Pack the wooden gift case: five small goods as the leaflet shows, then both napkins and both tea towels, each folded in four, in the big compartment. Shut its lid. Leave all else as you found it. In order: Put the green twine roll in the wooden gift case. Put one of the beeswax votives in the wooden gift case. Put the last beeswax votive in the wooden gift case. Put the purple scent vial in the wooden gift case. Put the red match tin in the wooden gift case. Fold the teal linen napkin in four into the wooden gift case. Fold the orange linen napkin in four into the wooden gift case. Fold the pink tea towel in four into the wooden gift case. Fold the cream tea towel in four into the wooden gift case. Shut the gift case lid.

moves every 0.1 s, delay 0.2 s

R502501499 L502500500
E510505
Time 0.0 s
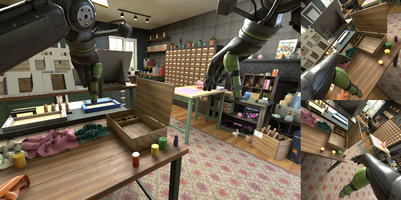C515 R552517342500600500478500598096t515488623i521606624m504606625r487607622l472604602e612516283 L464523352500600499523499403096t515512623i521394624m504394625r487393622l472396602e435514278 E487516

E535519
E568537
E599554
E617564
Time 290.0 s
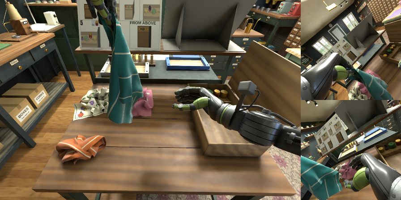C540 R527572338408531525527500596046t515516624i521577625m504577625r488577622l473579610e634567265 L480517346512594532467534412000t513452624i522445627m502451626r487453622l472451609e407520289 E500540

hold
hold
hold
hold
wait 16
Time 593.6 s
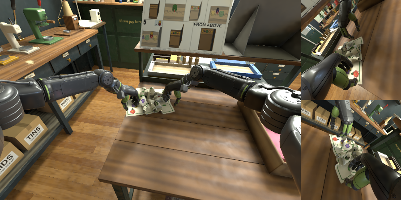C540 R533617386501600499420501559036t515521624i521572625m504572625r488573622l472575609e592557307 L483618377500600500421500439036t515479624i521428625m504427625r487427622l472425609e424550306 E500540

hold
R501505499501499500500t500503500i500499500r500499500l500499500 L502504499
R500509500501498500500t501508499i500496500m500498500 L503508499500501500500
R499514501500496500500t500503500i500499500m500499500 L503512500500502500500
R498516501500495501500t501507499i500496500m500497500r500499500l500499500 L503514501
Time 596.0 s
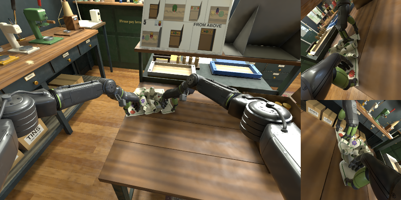C540 R531629388500600500414500550033t515523624i521571625m504571625r488571622l472573609e583567309 L484629379500600500419500441036t515479624i521428625m504427625r487427622l472425609e427559307 E500540

hold
Rt500505500i500496500m500495500r500495500l500495500 Lt500495500i500504500m500505500r500505500l500506500
L502505499499501501500
R500506499499500499500t500505500i500496500m500495500r500495500l500495500 Li500504500m500505500r500505500l500506500
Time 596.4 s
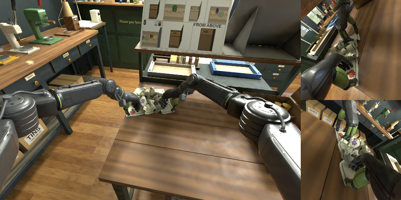C540 R531629388501600500414501550033t515523624i521571625m504571625r488571622l472573609e583567310 L484629380500600500419500441036t515479624i521428625m504427625r487427622l472425609e428559308 E500540

R499506500t500506500i500496500m500495500r500495500l500495500 L503506499499500501500t500495500i500504500m500505500r500505500l500505500
R499505500i500496500m500495500r500495500l500495500 L502506499t500496500i500504500m500505500r500505500l500505500
R500505499t500506500i500496500m500495500r500495500l500495500 Lt500495500m500505500r500505500l500505500
R500505499t500506499i500495500m500495500r500495500l501495500 L502506498t501495500i500504500m500505500r500505500l500504500
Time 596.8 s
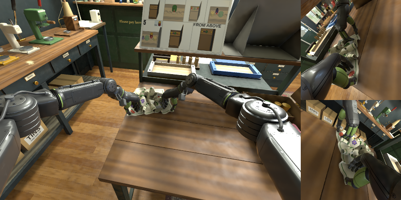C540 R531629388502600499414502551025t515525625i521566625m504564625r488565622l472567609e581566310 L484629380499600500419499442027t515474624i521432625m504433625r487434622l472432609e429559308 E500540

R499506500t500507499i500495500m500495500r500495500l501495500 L502506499t501495500m500505500r500505500l500504500
Rt501506500i500495500m500495500r500495500l500495500 Lt501494500i500504501m500505500r500505500l500504500
R500505499t501505500i500495500m500495500r500495500l500495500 L501506498t500494500i500503501m500505500r500505500l500504500
R500505499t501505500i500495500m500495500r500495500l500495500 L502506498t500494500i500505500m500505500r500505500l501504500
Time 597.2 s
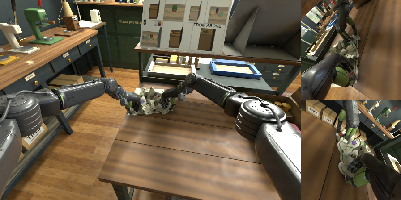C540 R530629389502600499414502551013t514531624i521560625m504558625r488558622l473560609e580567310 L485629381499600499419499442017t515470625i521436625m504440625r487440622l472438609e430559309 E500540

R499506499t500506500i500495500m500495500r500495500l500495500 L502506499t500494500i500506500m500505500r500505500l501504500
R499506499t500506500i500495500m500495500r500495500l500495500 Lt500494500i500506500m500505500r500505500l500504500
Rt500507500i500494500m500495500r500495500l500495500 L501506498t500494500i500506500m500506500r500505500l500504500
Rt501502499i500494499 Lt500492499i500507499m500506499r500505500l500504500
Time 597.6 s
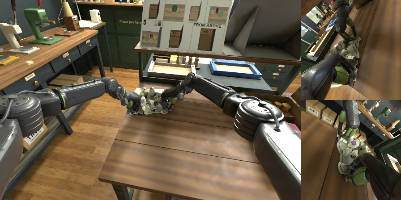C540 R529629389502600499414502551003t515535625i521554626m504552625r488552622l472554609e579567310 L485629381499600500419499442005t515463625i521441626m504446626r487447622l473443609e430560309 E500540

R501506499t501508497m500498499 Lt501493499i500503499m500502499l500505500
Rt502520493i499491496m501495497 Lt502483494i500509497m500505497
Rt504530488i498487494m501493496 Lt503473489i499514495m501508496
Rt505530486i498485493m501492496 L501506498t505466483i499518492m501511494
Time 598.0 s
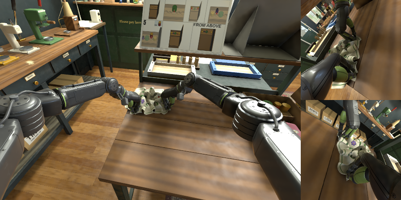C540 R529629389502600499414502550000t514539625i521549625m504547625r488547622l472549609e579567311 L485629381499600500419499442000t514462626i521446626m504449626r487452622l472449609e430560309 E500540

Ri497485493 L501505498m501511495
Rt504526487
Rm500492496 Li493509495
Lt505469485
